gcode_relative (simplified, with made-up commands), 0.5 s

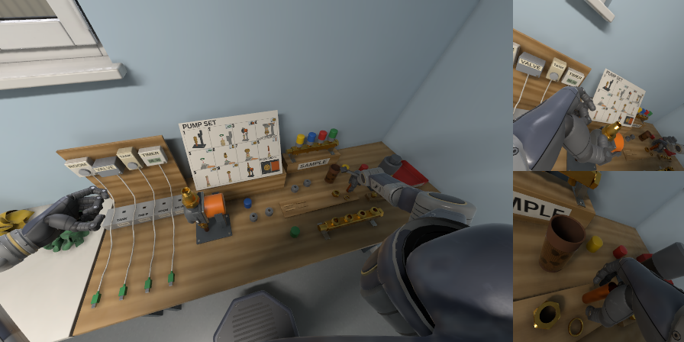R 502 -637 55, 0 0 -100, 74 -68 0, 42, tips 15 18 124, 23 75 125, 6 76 125, -10 40 66, -21 39 60. L 414 289 400, 8 -95 -30, -100 -9 0, 30, tips 16 -16 107, 16 -78 107, 6 -44 74, -10 -40 66, -22 -39 59. Base. Head -14 49. Camera 109 -20 787, 64 -16 -75, -25 -97 0

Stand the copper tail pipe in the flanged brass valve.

T1 G91 G1 X-0.5 Y0.0 Z-0.3 A-0.1 B-0.4 C0.0 S25.0
T1 M100 (thumb) 0.3 8.6 0.0
T1 M100 (index) 0.0 -9.3 0.0
T1 M100 (middle) 0.0 -10.1 0.0
T2 G91 G1 X0.0 Y0.0 Z0.0 A0.0 B0.0 C0.0 S30.2
